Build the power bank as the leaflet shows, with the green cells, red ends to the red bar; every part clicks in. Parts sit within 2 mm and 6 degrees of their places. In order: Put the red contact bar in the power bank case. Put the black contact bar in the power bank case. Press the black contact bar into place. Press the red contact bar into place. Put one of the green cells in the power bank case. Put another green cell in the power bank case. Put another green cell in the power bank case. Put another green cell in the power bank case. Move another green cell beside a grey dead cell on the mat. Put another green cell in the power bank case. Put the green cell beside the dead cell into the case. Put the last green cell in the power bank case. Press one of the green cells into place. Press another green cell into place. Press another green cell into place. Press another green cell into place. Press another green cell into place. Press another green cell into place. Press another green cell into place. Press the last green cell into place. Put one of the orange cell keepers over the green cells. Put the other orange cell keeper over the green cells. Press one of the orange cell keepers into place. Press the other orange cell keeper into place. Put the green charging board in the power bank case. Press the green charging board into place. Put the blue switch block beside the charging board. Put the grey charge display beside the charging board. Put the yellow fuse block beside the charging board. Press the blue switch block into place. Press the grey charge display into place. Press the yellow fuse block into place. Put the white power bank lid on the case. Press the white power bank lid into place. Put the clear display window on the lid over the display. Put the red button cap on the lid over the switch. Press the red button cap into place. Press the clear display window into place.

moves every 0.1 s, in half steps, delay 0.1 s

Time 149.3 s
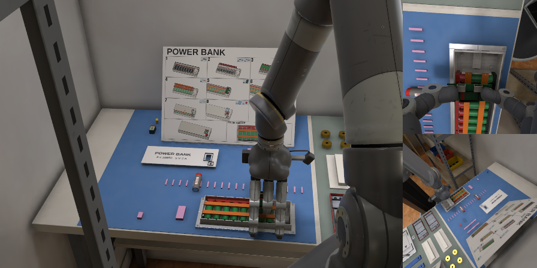C535 R536698461499600500485499401034t500470658i530611668m500527660r470611668e558540421

R532518486500500497500
R513516494
hold
R500498500500502500500
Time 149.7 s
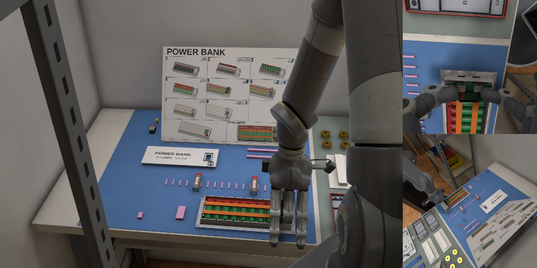C535 R542701458500600500485500401034t500470658i530611668m500527660r470611668e559541422

hold
R500500500
R501508502502500499500
R501514502
